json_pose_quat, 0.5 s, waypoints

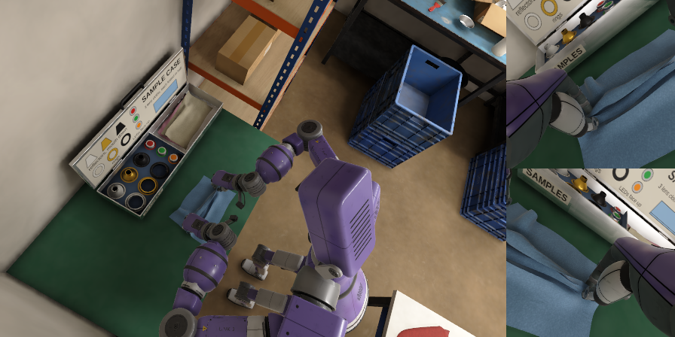R 438 -156 27, 2 0 -100, 100 -5 2, 0, tips 15 41 124, 16 56 126, 7 45 63, -10 43 56. L 444 19 16, 2 0 -100, -100 9 -2, 0, tips 16 -45 123, 15 -71 125, 7 -43 74, -10 -40 66. Base. Camera 395 263 1175, -4 -45 -89, -87 -42 25
{"right": {"position": [0.438, -0.156, 0.027], "rotation": [0.010, 0.726, 0.688, 0.007], "gripper": 0.000, "thumb": [0.015, 0.041, 0.124], "index": [0.016, 0.056, 0.126], "middle": [0.007, 0.045, 0.063], "ring": [-0.010, 0.043, 0.056]}, "left": {"position": [0.444, 0.019, 0.016], "rotation": [0.007, -0.674, 0.738, -0.007], "gripper": 0.000, "thumb": [0.016, -0.045, 0.123], "index": [0.015, -0.071, 0.125], "middle": [0.007, -0.043, 0.074], "ring": [-0.010, -0.040, 0.066]}, "base": [0.000, 0.000, 0.000]}

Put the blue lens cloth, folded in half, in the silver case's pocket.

{"right": {"thumb": [0.019, 0.070, 0.110], "index": [0.022, 0.026, 0.111]}, "left": {"position": [0.444, 0.019, 0.015], "rotation": [0.009, -0.675, 0.738, -0.008], "gripper": 0.004, "thumb": [0.016, -0.037, 0.124], "index": [0.016, -0.069, 0.125]}}
